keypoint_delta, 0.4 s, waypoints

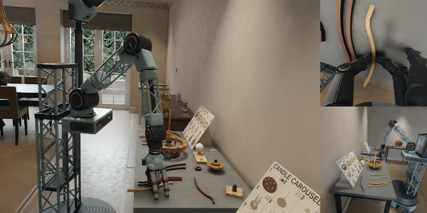R -2 649 1183, 0 100 1, 46 1 -89, 8, tips 0 -16 176, 30 96 176, 0 15 178, -30 98 175. Base. Camera 674, 1 20 98, 100 -5 0

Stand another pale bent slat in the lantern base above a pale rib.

R476458493498500514503500487t500493500i500517490m500506500r500519488 B500500500
